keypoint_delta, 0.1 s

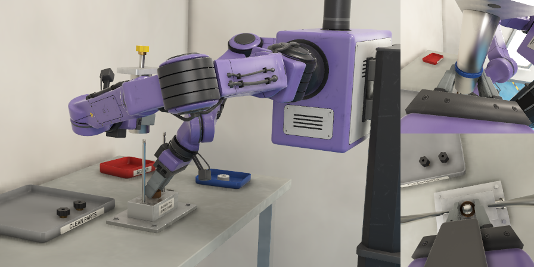R -104 459 1597, -52 82 24, 41 0 91, 35. L -134 267 1526, 41 17 90, 91 1 -42, 50. Base. Camera 1348, 1 19 98, 100 -3 0

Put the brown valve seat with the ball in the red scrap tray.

R501499500504501509496501491 L501498500491498504509498495 B500500500
